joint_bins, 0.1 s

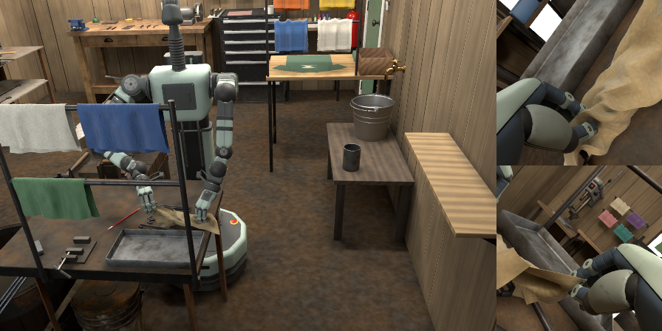R joints 37 38 111 100 -13 35 -119, 575 -72 790, 47 27 -84, 82 21 53, 0, tips 11 44 100, 19 44 105, 3 44 104, -11 41 102. L joints 106 3 4 81 -17 7 -22, 590 119 754, -5 -12 -99, -92 40 -1, 0, tips 15 -35 103, 18 -48 106, 3 -48 105, -10 -45 102. Torso joints 692. Base. Camera 1969 364 1724, -88 -3 -47, -1 100 -4

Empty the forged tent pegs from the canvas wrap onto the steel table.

128 128 128 128 128 128 128 0 128 128 128 128 128 128 128 128 128 128 128 128 128 128 128 128 128 128 128 35 128 130 129 128 128 128 128 128 128 128 128 128 128 128 128 128
